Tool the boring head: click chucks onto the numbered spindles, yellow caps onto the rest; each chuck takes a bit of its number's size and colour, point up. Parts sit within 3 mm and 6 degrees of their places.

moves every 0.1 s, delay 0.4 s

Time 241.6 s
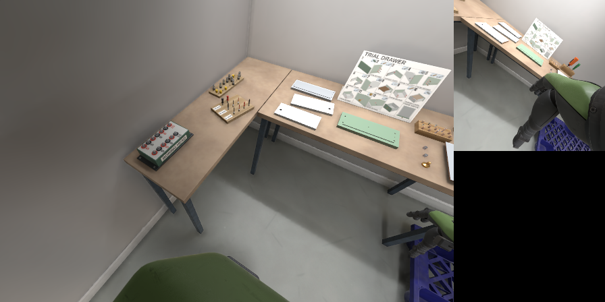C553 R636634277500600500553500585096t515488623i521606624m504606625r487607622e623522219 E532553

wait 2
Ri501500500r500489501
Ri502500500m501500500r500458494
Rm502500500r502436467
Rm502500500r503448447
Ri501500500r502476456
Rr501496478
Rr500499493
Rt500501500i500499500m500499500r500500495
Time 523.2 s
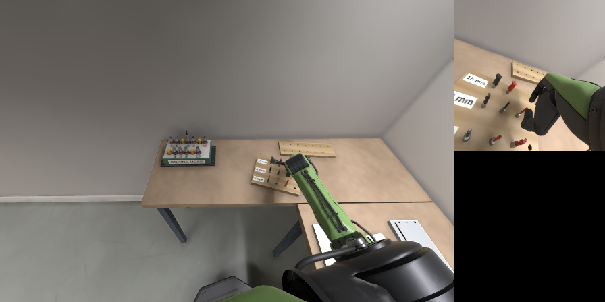C549 R578673367504600507549492587008t518531606i518563608m507544574r490540566e582623270 E483549

hold
hold
hold
hold
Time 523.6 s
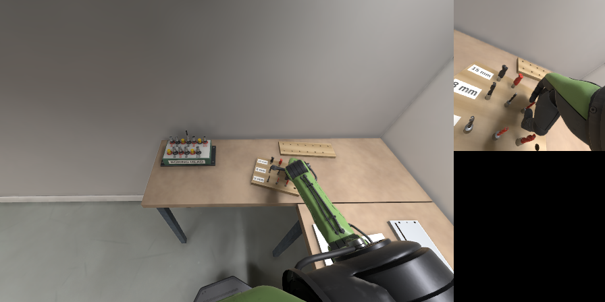C549 R578677367504600507547492588008t518531606i518563608m507544574r490540566e581624270 E483549

hold
Rt500505500i501495500
hold
Ri501495500
Ri500495500
Rt500501500i500495500
Rt500501500i501495500
Rt500502500i501495499
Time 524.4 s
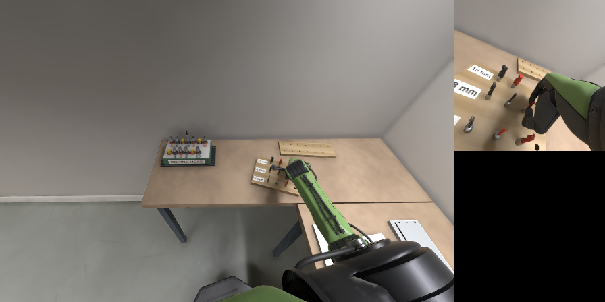C549 R578677367504600507547492588001t518535606i519558608m507544574r490540566e581624270 E483549

Rt500503500
Rt500501499i500498499m500500499
Rm500500497r500500497
R500497500t500503498i500497498
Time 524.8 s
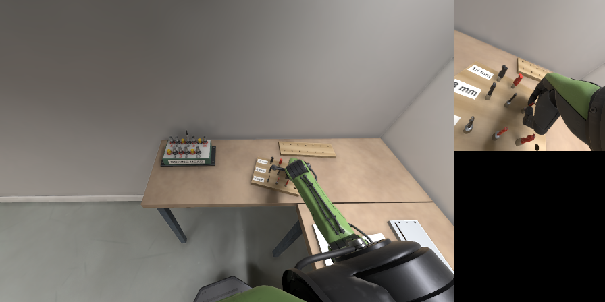C549 R578677367504600507547492588000t518536606i519553608m507544574r490540566e581624270 E483549

R500491500500502500500m500500497r500500497
R500482500500504500500m500500497r500500497
R500472500500507500500m500500497r500501498
R500463500500509500500m500500497r500501498
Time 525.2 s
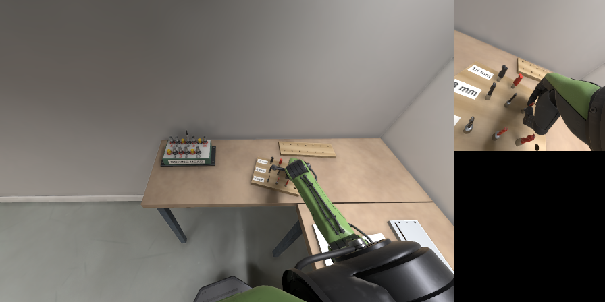C549 R578677367504600507547492588000t517536606i519553608m507544572r490540563e582624270 E483549

R499456500500510500500
R496453501500509500500
R490453502500507500500
R482458504499501500500
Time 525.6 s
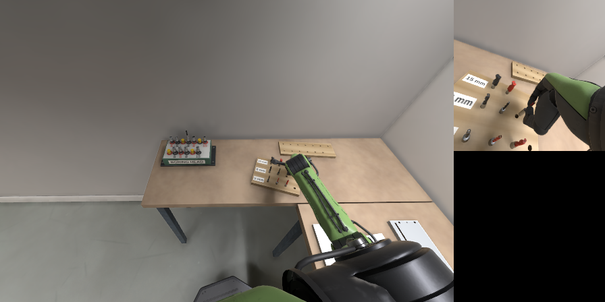C549 R578666367504600507555492583000t517537606i519552608m507544569r490541561e584622272 E483549

R474464507499494500500
R467473510500488500500
R464483511500485500500
R467492509500486500500
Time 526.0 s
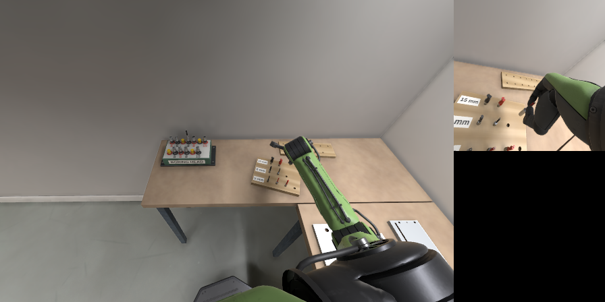C549 R574646368505600507562492578000t517537606i519552608m507544568r490541560e583619278 E483549

R475497507500489500500
R485499504500494500500
hold
hold
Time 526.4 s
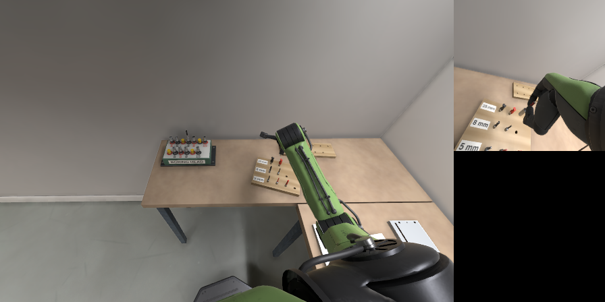C549 R559638373504600507544492589000t517537606i519552608m507544568r490541560e574621284 E483549

hold
R499500500500500500500
B500500501
B504500507
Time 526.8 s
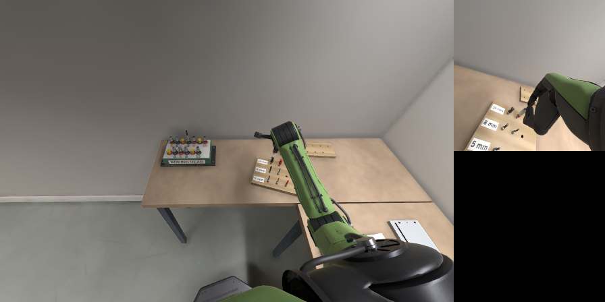C549 R556638373503600507541492591000t517537606i519552608m507544568r490541560e571622285 E483549

R500500500 B511500519
R499501502 B518501534
B525501547
R497501503 B531502557
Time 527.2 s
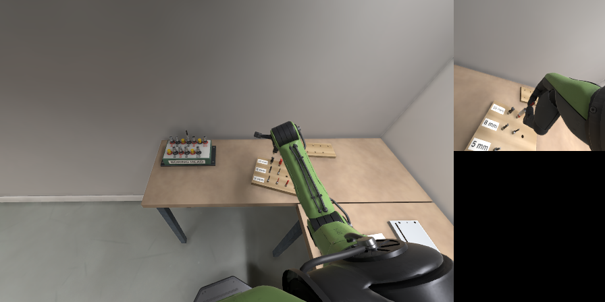C549 R556638374503600507541492591000t517537606i519552608m507544568r490541560e571622285 E483549

B536502565
B539502571
B541503573
B541503575
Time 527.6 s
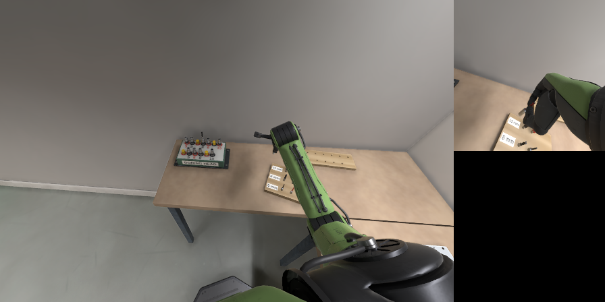C549 R556638374503600507541492591000t517537606i519552608m507544568r490541560e573622281 E483549

B540503573
B538502567
B534502560
B528502551
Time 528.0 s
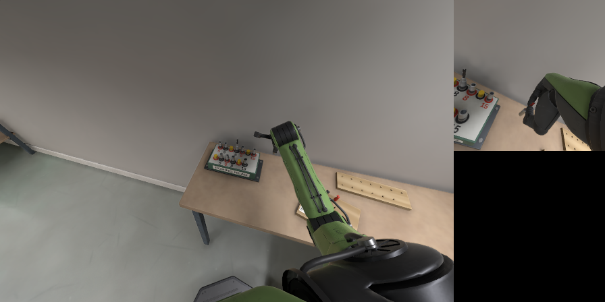C549 R556638374503600507541492591000t517537606i519552608m507544568r490541560e571622285 E483549

B521501540
B515501526
B507501513
R502499498
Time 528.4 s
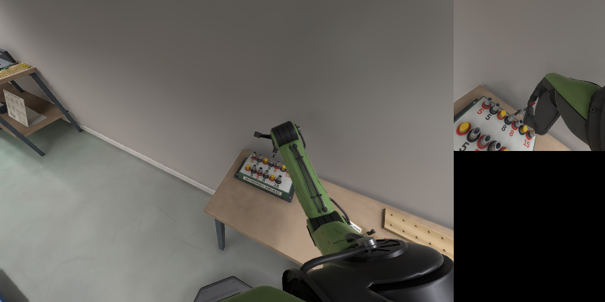C549 R556638373503600507541492591000t517537606i519552608m507544568r490541560e571622284 E483549

hold
hold
hold
hold
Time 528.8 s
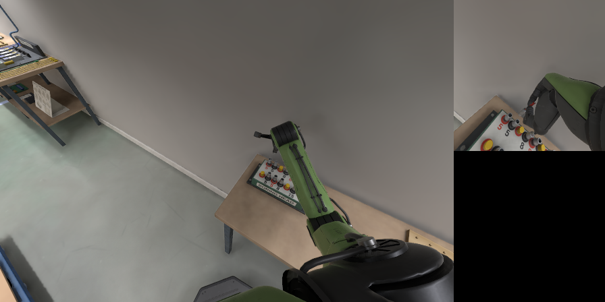C549 R556638373503600507541492591000t517537606i519552608m507544568r490541560e571622285 E483549

R499500500
hold
hold
hold
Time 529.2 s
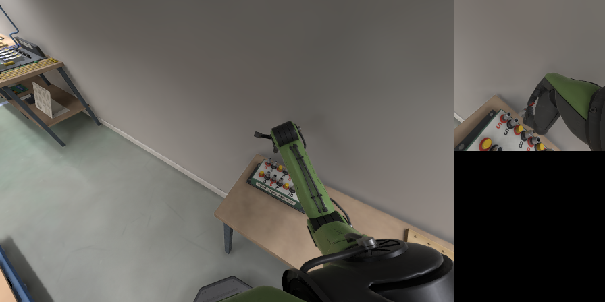C549 R556638373503600507541492591000t517537606i519552608m507544568r490541560e572622285 E483549

R499503507501499500500
R498509514501497500500
R498520513502495500500
R498530509502495500500
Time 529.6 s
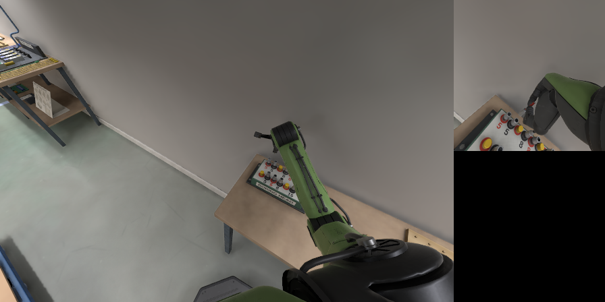C549 R556638374503600507541492591000t517537606i519552608m507544568r490541560e571622285 E483549

R500530504502496500500t501503499i500498499
R500522501501497500500
R500512499
hold
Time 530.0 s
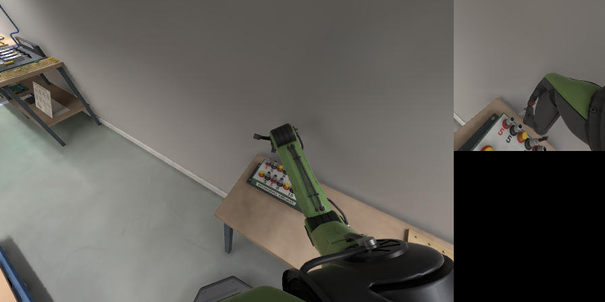C549 R556646378503600510536490593000t517537606i519552608m507544568r490541560e570623284 E483549

hold
hold
R500502500501499500500
R501505500502498499500
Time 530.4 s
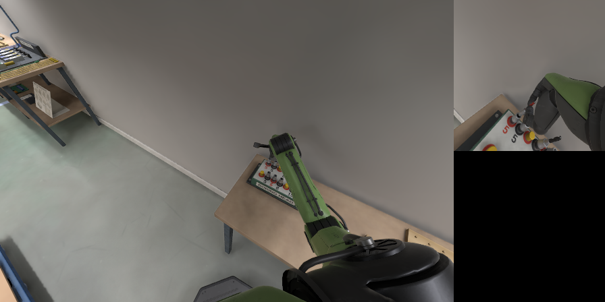C549 R556652379502599510533489594000t518537606i519553608m507544568r490541560e569624282 E483549

R501507500502498499500
R500507500501499500500
R499504500
hold
hold
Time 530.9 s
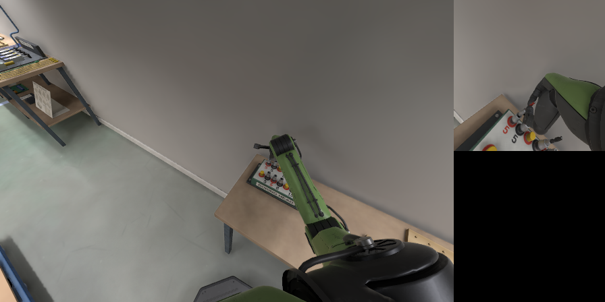C549 R556654379503599512531487594000t518537606i519553608m507544568r490541560e570624281 E483549

R500503500500499500500
R500506500
R500507500500499500500
R500506500
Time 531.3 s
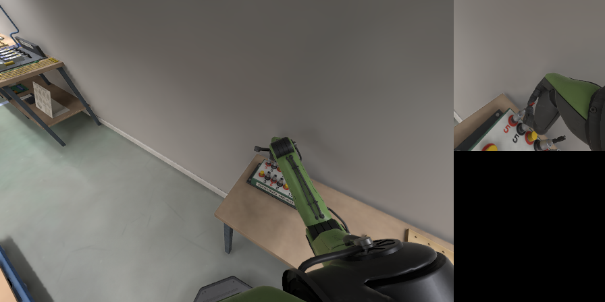C549 R556655379502599513531487594000t518537606i519553608m507544568r490541560e570625280 E483549

hold
hold
hold
Rt500501499i500499499
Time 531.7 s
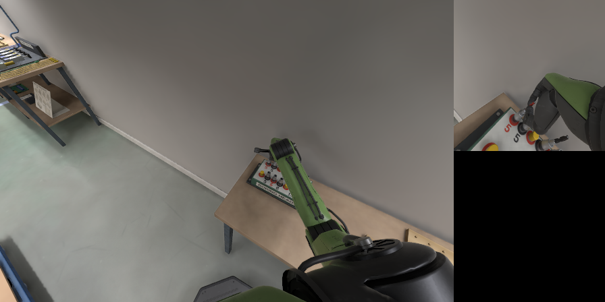C549 R556657379502599513529487595000t518537606i519553608m507544568r490541560e570625279 E483549

Rt500501500i500499500
Rt500498500i500501500
Rt500497500i500503500
Rt500496500i499504500
Rt500493501i499510499m500500502r500500502
Rt500496501i499508500m500499503r500499504
Rt500498500m500499504r500499504
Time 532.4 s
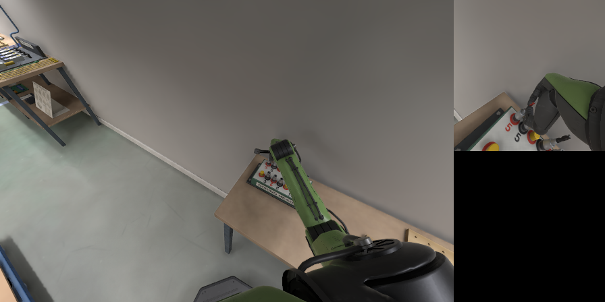C549 R556658379502599513529487595000t518535606i519554608m507544568r490541560e570625279 E483549

Rm499500504r500499503
Rm499500503r500500502
R499497500m500501502
R499491499500501500500m500500502r500500501
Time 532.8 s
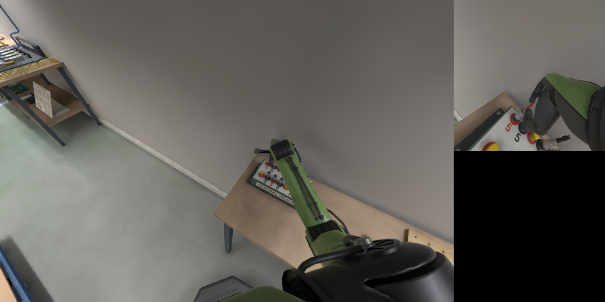C549 R556658379502599513529487595008t518530607i518563608m507543571r490540564e570625279 E483549

R499482500500502500500
R499473501500503500500
R492473505499501500500
R483481512498497500500
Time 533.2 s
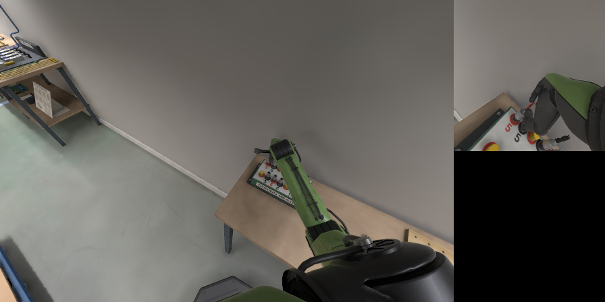C549 R556656379502599513530487595008t518530606i518564608m506543574r490540565e570625280 E483549

R473490519498492500500
R465496524497489499500
R467499523497489499500
R476500517498492500500
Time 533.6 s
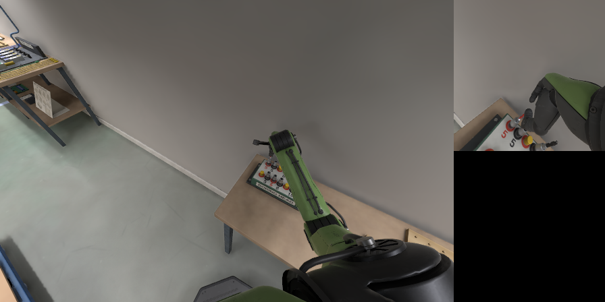C549 R552646381502599512530488595008t518530606i518564608m506543574r490540566e567623285 E483549

R486500509500496500500
hold
R499500500
R500500500500500500500
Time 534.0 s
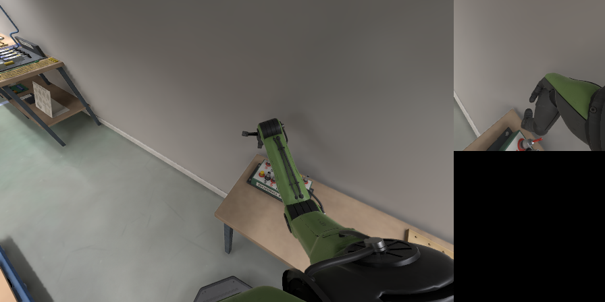C549 R540645390502600508516492598008t518530606i518564608m506543574r490540566e555620294 E483549

hold
B497500497
B490500489
B480500478
B470501470
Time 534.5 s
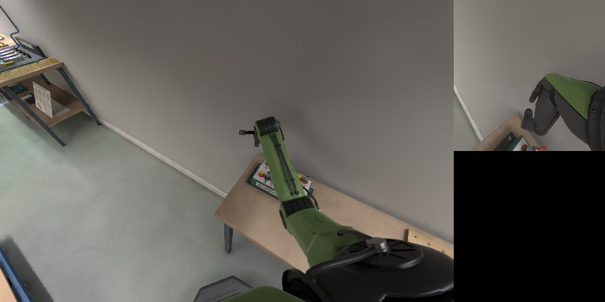C549 R538645391501600508515492599008t518530606i518564608m506543574r490540566e554620295 E483549

R502498496 B461501463
B453501454
R500499498 B446501445
B441502437
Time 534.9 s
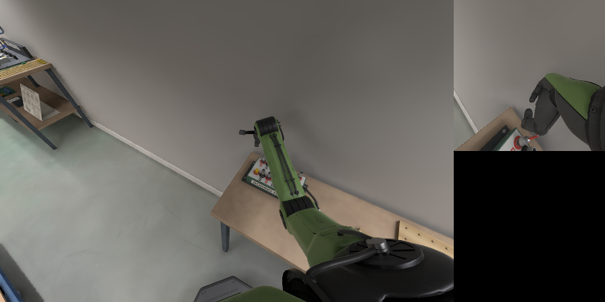C549 R538645391502600508515492599008t518530606i518564608m506543574r490540566e556620291 E483549

B438502429
R502499498 B437503426
R500499499 B437503425
B438503426
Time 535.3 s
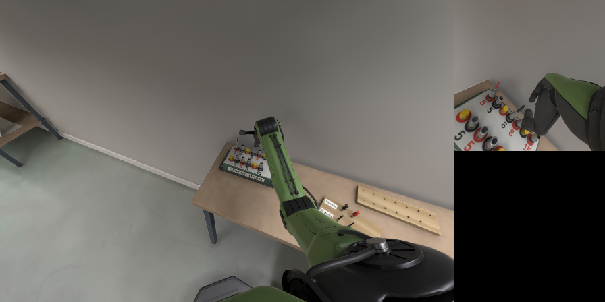C549 R538645391501600508515492599008t518530606i518564608m506543574r490540566e554620294 E483549

R498499500500500500500 B442503430
B447502434
B454502443
B462501452
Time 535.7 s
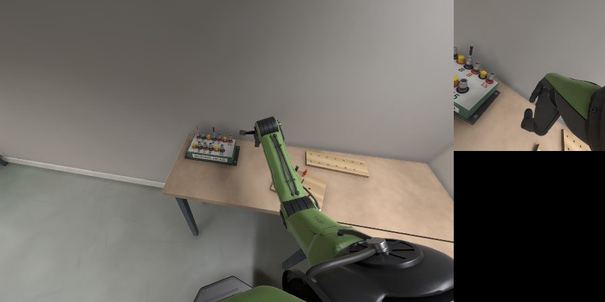C549 R538645391501600508515492599008t518530606i518564608m506543574r490540566e557620290 E483549

B471501463
R498501502 B480500475
B490500487
R498501502
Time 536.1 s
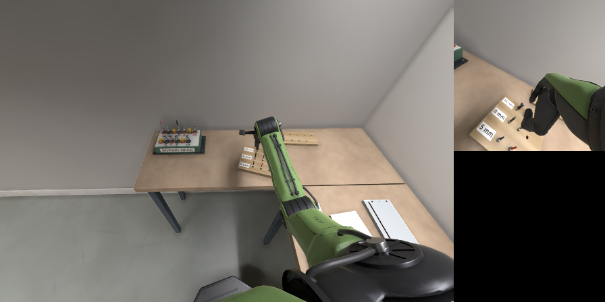C549 R538645391501600508515492599008t518530606i518564608m506543574r490540566e553620296 E483549

hold
R499501502
hold
hold
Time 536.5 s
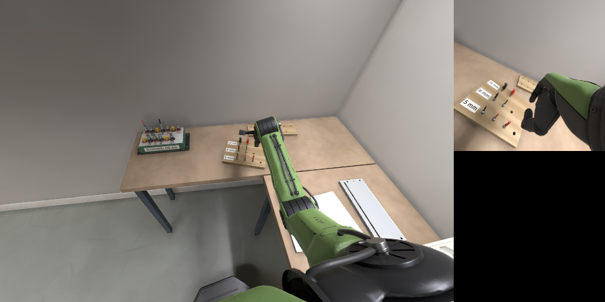C549 R538645391501600508515492599008t518530606i518564608m506543574r490540566e553620296 E483549

hold
hold
hold
hold
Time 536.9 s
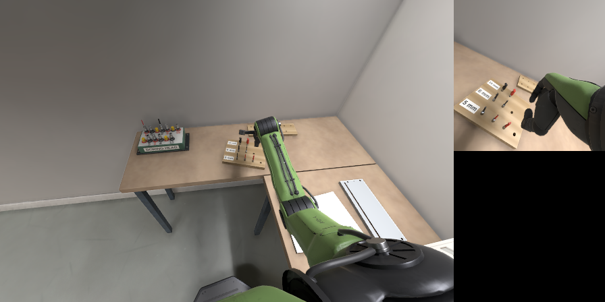C549 R538645391501600508515492599008t518530606i518564608m506543574r490540566e554620295 E483549

R500506499
R500515499500499500500
R500528500500498500500
R501538500500498500500
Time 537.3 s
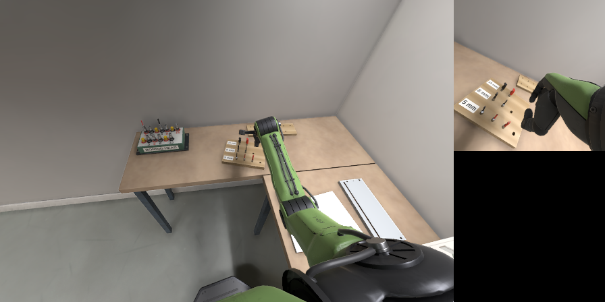C549 R538645391501600508515492599008t518530606i518564608m506543574r490540566e554620295 E483549

R501544500500497500500
R500546500500497500500
R500540500500497500500
R500532500
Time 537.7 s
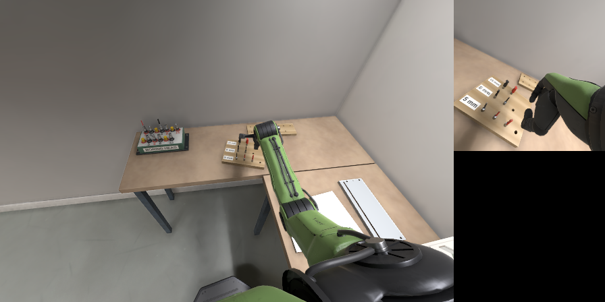C549 R538656391501600508513492599008t518530606i518564608m506543574r490540566e554622292 E483549

R500522500501499500500
R500515500501499500500
R500508499
hold
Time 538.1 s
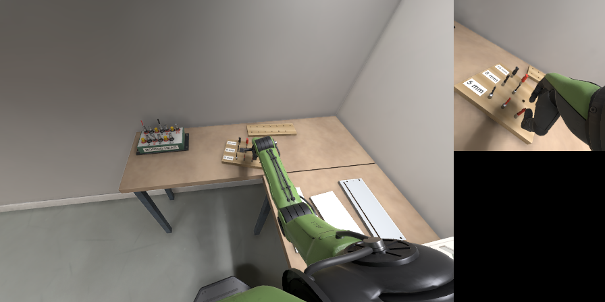C549 R538673391501600507509493599008t518530606i518564608m506543574r490540566e552623291 E483549

hold
hold
Rt500505500i501495500
hold
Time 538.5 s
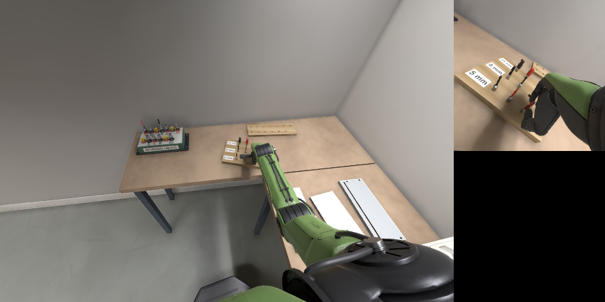C549 R538678391501600508508492599008t518530606i518564608m506543574r490540566e551623291 E483549

Ri501494499
Ri500494499
Rt500501500i500495500
Rt500501500i500495500
Rt500498500i500500499
